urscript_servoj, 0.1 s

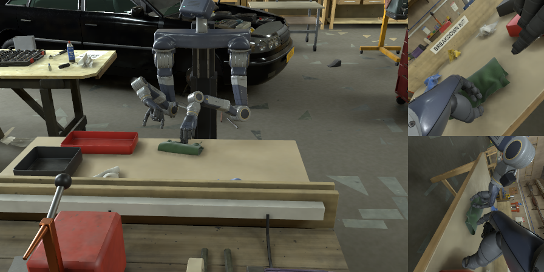R joints -12 0 46 129 48 -104 -99, 378 -239 907, 55 -14 -82, 24 97 0, 58, tips 15 -3 124, 15 96 125, 6 43 74, -10 40 66, -22 39 60. L joints -3 20 -53 101 -14 -81 44, 427 -66 838, 12 -3 -99, -96 23 -12, 15, tips 15 -30 125, 24 -59 126, 7 -61 126, -10 -40 66, -21 -39 59. Torso joints 563. Base. Camera 2278 143 1744, -90 -6 -43, -6 100 -1
servoj([-0.2023, -0.0025, 0.7966, 2.2503, 0.8375, -1.8110, -1.7359]) # right
rq_move(102) # right
set_thumb([0.015, -0.003, 0.124]) # right
set_index([0.015, 0.096, 0.125]) # right
set_middle([0.006, 0.043, 0.074]) # right
set_ring([-0.010, 0.040, 0.066]) # right
set_little([-0.022, 0.039, 0.060]) # right
servoj([-0.0542, 0.3504, -0.9323, 1.7673, -0.2488, -1.4186, 0.7670]) # left
rq_move(214) # left
set_thumb([0.015, -0.030, 0.125]) # left
set_index([0.024, -0.059, 0.126]) # left
set_middle([0.007, -0.061, 0.126]) # left
set_ring([-0.010, -0.040, 0.066]) # left
set_little([-0.021, -0.039, 0.059]) # left
set_torso([0.563])
set_base([0.000, 0.000, 0.0000])

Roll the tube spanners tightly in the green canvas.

rq_move(103) # right
set_thumb([0.015, -0.002, 0.124]) # right
set_little([-0.021, 0.039, 0.059]) # right
servoj([-0.0579, 0.3601, -0.9283, 1.7579, -0.2430, -1.4144, 0.7688]) # left
rq_move(242) # left
set_thumb([0.015, -0.035, 0.125]) # left
set_index([0.024, -0.052, 0.126]) # left
set_middle([0.007, -0.055, 0.126]) # left
set_ring([-0.010, -0.040, 0.065]) # left
set_base([0.000, 0.000, 0.0001])
